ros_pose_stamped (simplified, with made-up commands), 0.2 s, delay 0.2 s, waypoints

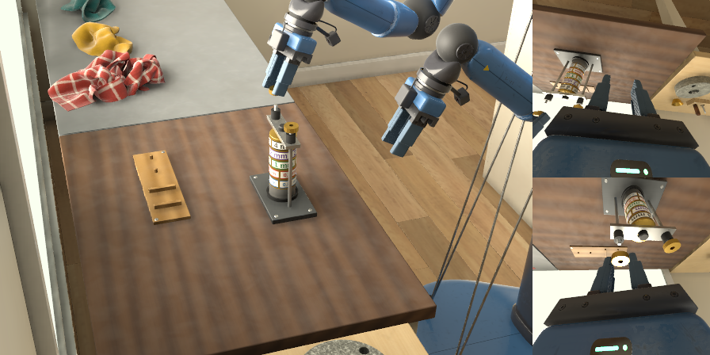R 663 -49 250, 41 11 -91, -27 96 0, 29. L 489 180 214, 45 -3 -89, 7 100 0, 38. Base. Camera 1118 1408 1028, -24 -80 -55, -96 29 0
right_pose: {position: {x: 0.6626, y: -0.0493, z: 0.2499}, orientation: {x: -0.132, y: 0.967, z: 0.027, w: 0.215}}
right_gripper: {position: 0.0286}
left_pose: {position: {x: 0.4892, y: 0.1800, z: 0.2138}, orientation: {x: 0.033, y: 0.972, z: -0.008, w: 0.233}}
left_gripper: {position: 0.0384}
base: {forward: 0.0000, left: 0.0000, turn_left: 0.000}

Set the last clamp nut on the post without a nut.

right_pose: {position: {x: 0.6609, y: -0.0494, z: 0.2330}, orientation: {x: -0.132, y: 0.967, z: 0.027, w: 0.216}}
right_gripper: {position: 0.0000}
left_pose: {position: {x: 0.4891, y: 0.1799, z: 0.2140}, orientation: {x: 0.034, y: 0.971, z: -0.014, w: 0.236}}
base: {forward: 0.0003, left: 0.0000, turn_left: 0.000}
